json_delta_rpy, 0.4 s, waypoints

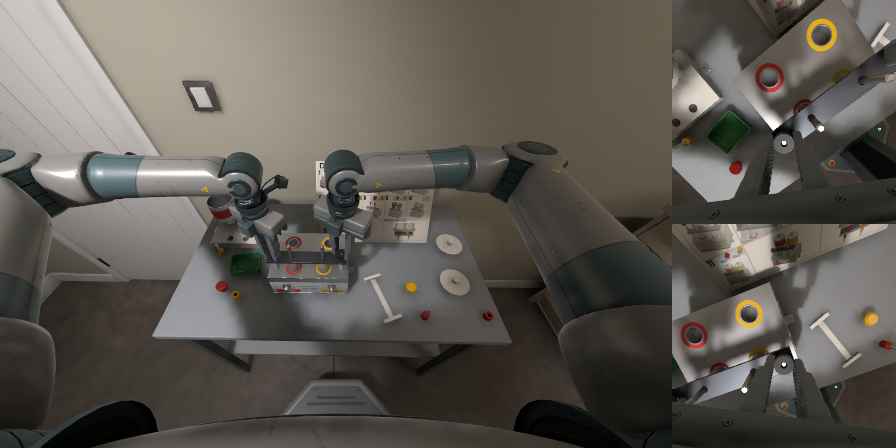R 481 -16 189, 0 0 -100, -50 -86 0, 29. L 485 180 182, 0 0 -100, -51 -86 0, 29. Base. Head 0 49. Camera 134 0 703, 66 0 -75, 0 -100 0

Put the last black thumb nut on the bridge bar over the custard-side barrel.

{"right": {"position": {"x": 0.4, "y": 0.7, "z": -2.0}, "rotation": {"roll": 0.4, "pitch": 0.3, "yaw": -39.3}, "grip": 0.31}, "left": {"position": {"x": 0.1, "y": 0.6, "z": -0.9}, "rotation": {"roll": -0.1, "pitch": 0.0, "yaw": -39.1}, "grip": 0.34}, "base": {"forward": -0.1, "left": 0.0, "turn_left": 0.0}, "head": {"pan": -0.1, "tilt": -0.1}}
